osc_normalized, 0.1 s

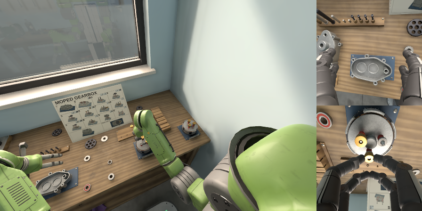R 510 -99 107, 30 4 -95, -13 99 0, 13, tips 18 -14 146, 18 15 146, -18 6 142, -18 -6 143. L 511 393 165, 40 15 -91, 3 -99 -15, 126, tips 18 74 147, 18 -74 147, -18 -74 147, -18 74 147. Base. Camera 106 -32 774, 64 -28 -72, -41 -91 0

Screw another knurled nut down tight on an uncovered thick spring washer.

[-0.004, -0.017, 0.000, -0.001, 0.001, -0.348, 1.00, 0.000, 0.000, 0.000, 0.000, 0.000, 0.000, 0.000, 0.000, 0.000, 0.000, 0.000, 0.000, 0.000, 0.000, 0.000, 0.000, 0.000, 0.000, -1.00, 0.000, 0.000, 0.000, 0.000, 0.000, 0.000, 0.000, 0.000, 0.000, 0.000, 0.000, 0.000, 0.000, 0.000, 0.000]
